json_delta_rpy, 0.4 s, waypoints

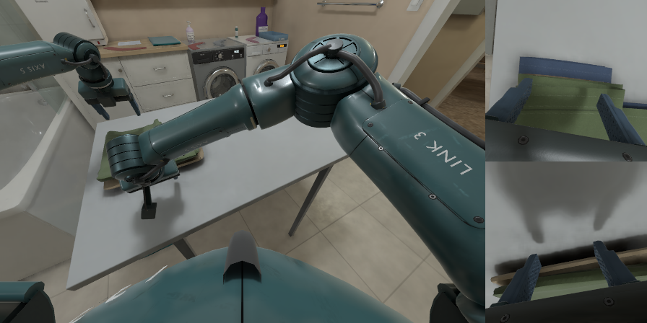R 393 231 839, 45 27 -85, -49 87 1, 70. L 627 417 917, 33 17 -93, 37 -93 -4, 85. Base. Head 0 45. Camera 111 0 1196, 71 0 -71, 0 -100 0

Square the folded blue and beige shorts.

{"right": {"position": {"x": 2.7, "y": 2.6, "z": -3.9}, "rotation": {"roll": 0.5, "pitch": 0.0, "yaw": -0.5}}, "left": {"position": {"x": 54.0, "y": 8.0, "z": -4.0}, "rotation": {"roll": -0.6, "pitch": -2.6, "yaw": 4.7}}, "head": {"pan": 0.1, "tilt": 0.0}}
